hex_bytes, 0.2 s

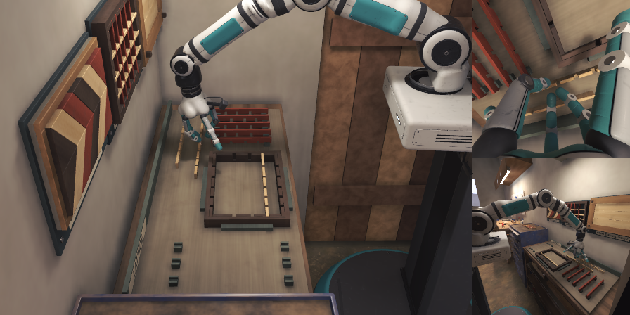R -111 793 1309, 15 99 3, -97 15 -21, 16, tips 0 -16 146, 113 -36 129, 10 13 146, -9 13 146, -110 -35 132. Base. Camera 881, 0 56 83, 100 1 0

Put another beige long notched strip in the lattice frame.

74B8828AD8318459FBE57800800800800800800800800800800800800800800800800800800
